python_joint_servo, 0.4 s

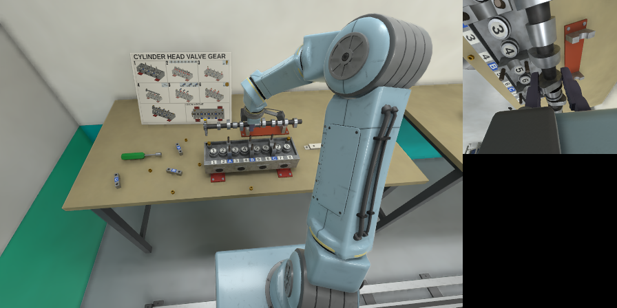R joints 16 28 31 109 -40 44 -69, 567 58 166, 22 -1 -98, 98 0 22, 30. Torso joints 490. Base. Camera 18 178 673, 64 -5 -77, -8 -100 0
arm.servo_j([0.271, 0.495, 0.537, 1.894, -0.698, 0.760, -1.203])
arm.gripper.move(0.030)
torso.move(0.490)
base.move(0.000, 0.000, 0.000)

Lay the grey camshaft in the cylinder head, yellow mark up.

arm.servo_j([0.201, 0.419, 0.517, 2.073, -0.704, 0.627, -1.029])
arm.gripper.move(0.021)
